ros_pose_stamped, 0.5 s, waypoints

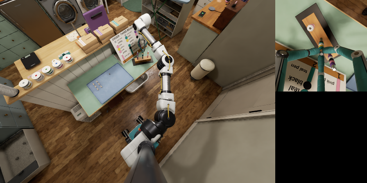R 668 -595 174, 0 0 -100, -2 100 0, 8, tips 0 -10 199, 10 5 200, -9 5 199. Base. Camera 130 -47 952, 27 -23 -93, -66 -75 0
pose: {position: {x: 0.6684, y: -0.5949, z: 0.1742}, orientation: {x: 0.008, y: -1.000, z: 0.001, w: 0.001}}
gripper: {position: 0.0083}
thumb: {thumb_x: 0.0000, thumb_y: -0.0101, thumb_z: 0.1991}
index: {index_x: 0.0099, index_y: 0.0051, index_z: 0.1996}
middle: {middle_x: -0.0092, middle_y: 0.0051, middle_z: 0.1991}
base: {forward: 0.0000, left: 0.0000, turn_left: 0.000}

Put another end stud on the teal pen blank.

pose: {position: {x: 0.6689, y: -0.5948, z: 0.1697}, orientation: {x: 0.008, y: -1.000, z: 0.000, w: 0.001}}
gripper: {position: 0.0000}
thumb: {thumb_x: 0.0000, thumb_y: -0.0056, thumb_z: 0.1978}
index: {index_x: 0.0026, index_y: 0.0008, index_z: 0.1971}
middle: {middle_x: -0.0023, middle_y: 0.0019, middle_z: 0.1964}
base: {forward: 0.0000, left: -0.0001, turn_left: 0.000}
